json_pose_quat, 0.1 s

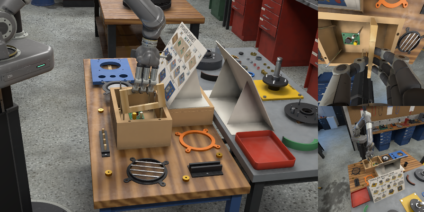R 353 425 1019, -5 -16 -99, 75 -66 7, 6, tips 0 -17 175, 30 13 178, 0 12 178, -30 12 178. Base. Camera 1244 -690 1694, -51 72 -47, 80 60 5
{"arm": {"position": [0.353, 0.425, 1.019], "rotation": [0.063, 0.908, 0.410, -0.057], "gripper": 0.006, "thumb": [0.000, -0.017, 0.175], "index": [0.030, 0.013, 0.178], "middle": [0.000, 0.012, 0.178], "ring": [-0.030, 0.012, 0.178]}, "base": [0.000, 0.000, 0.000]}

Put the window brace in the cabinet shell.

{"arm": {"position": [0.354, 0.425, 1.013], "rotation": [0.059, 0.906, 0.414, -0.065], "gripper": 0.000, "thumb": [0.000, 0.005, 0.165], "index": [0.030, -0.001, 0.172], "middle": [0.000, 0.001, 0.174], "ring": [-0.030, 0.000, 0.173]}}
